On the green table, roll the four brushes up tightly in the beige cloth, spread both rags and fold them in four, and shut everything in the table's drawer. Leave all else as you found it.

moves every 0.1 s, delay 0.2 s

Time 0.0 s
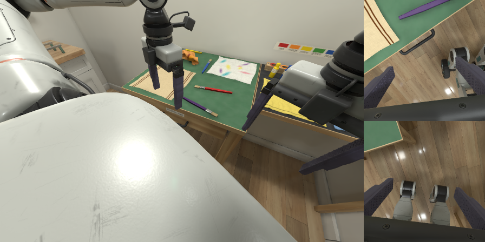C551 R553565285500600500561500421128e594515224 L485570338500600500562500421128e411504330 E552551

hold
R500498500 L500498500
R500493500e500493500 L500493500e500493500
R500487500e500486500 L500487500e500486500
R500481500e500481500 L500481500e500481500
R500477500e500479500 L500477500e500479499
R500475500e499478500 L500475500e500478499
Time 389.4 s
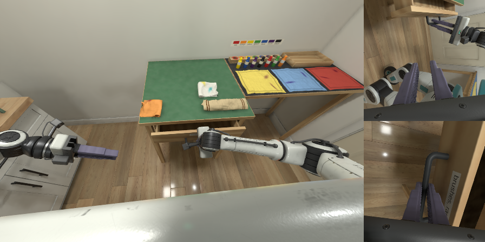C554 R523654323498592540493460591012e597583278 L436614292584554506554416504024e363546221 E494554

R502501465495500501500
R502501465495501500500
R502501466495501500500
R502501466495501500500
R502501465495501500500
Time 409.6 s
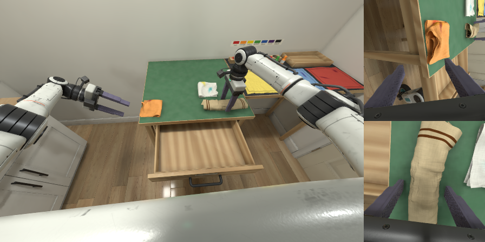C554 R560626370500600500493500600085e589557300 L427619355579561506560420504085e405556288 E494554

R500505500
hold
hold
hold
R500500500500500500496
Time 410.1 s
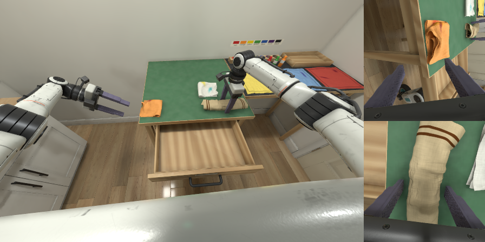C554 R560628370500600500493500600085e589558300 L427619355579561506560420504085e405556288 E494554

hold
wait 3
R499499500500500500496
hold
R500500500500500500496
hold
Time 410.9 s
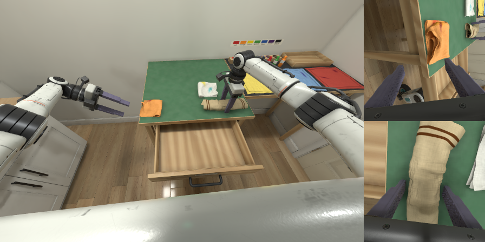C554 R560628370500600500493500600077e589558300 L427619355579561506560420504085e405556288 E494554

R500500500500500500496
R500500500
R500500500500500500496
hold
R500500500500500500496
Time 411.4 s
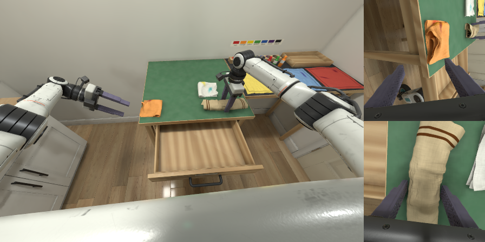C554 R560628370500600500493500600065e589558300 L427619355579561506560420504085e405556288 E494554

hold
R500500500500500500496
hold
R500500500500500500496
hold
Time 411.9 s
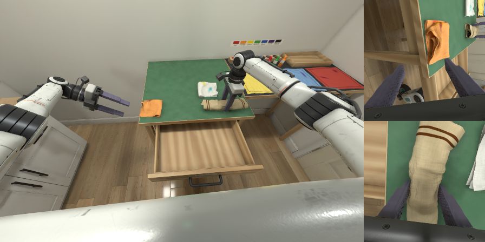C554 R560628370500600500493500600057e589558300 L427619355579561506560420504085e405556288 E494554

R500500500500500500497
hold
hold
hold
hold
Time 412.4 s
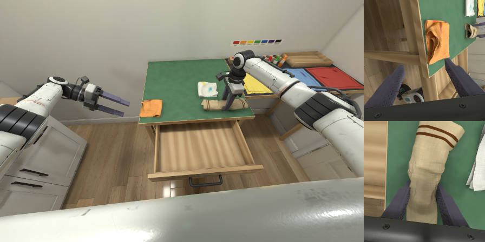C554 R560628370500600500493500600051e589558300 L427619355579561506560420504085e405556288 E494554

hold
hold
hold
hold
hold
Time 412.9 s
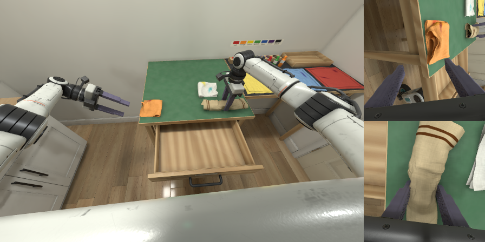C554 R560628370500600500493500600051e589558300 L427619355579561506560420504085e405556288 E494554

hold
hold
hold
hold
hold
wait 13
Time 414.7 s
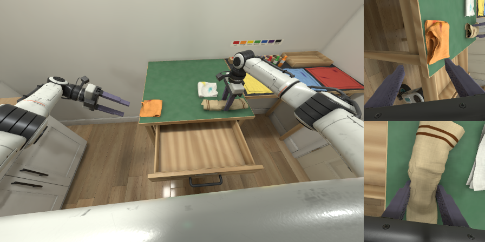C554 R560628370500600500493500600051e589558300 L427619355579561506560420504085e405556288 E494554

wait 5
R500500500500500500495
hold
hold
R500500500500500500495
hold
R500500500500500500495
hold
R500500500500500500495
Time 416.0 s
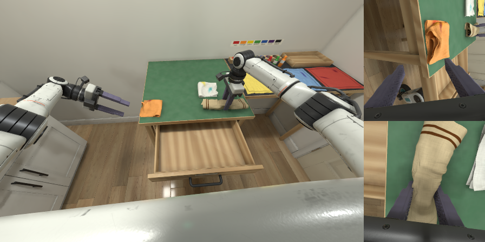C554 R560628370500600500493500600041e589558300 L427619355579561506560420504085e405556288 E494554

hold
R500500499500500500495
hold
R500501500500500500495
hold
